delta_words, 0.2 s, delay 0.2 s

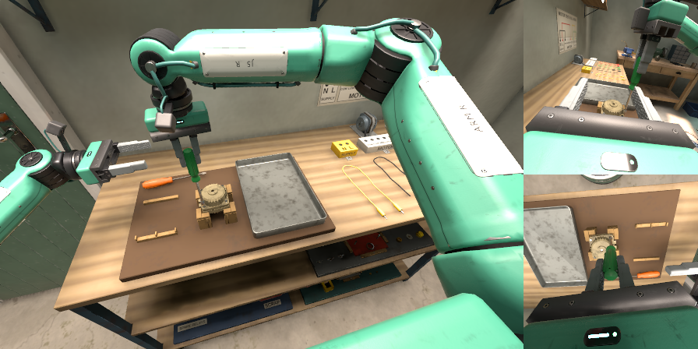R -161 305 380, 0 100 1, -93 0 -36, 21. L -291 323 421, 97 -2 26, 26 0 -97, 75. Base. Camera 582, 0 68 73, 100 0 0

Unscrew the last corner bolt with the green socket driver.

R left 2 cw 52 close 21 L right 0 B500500500
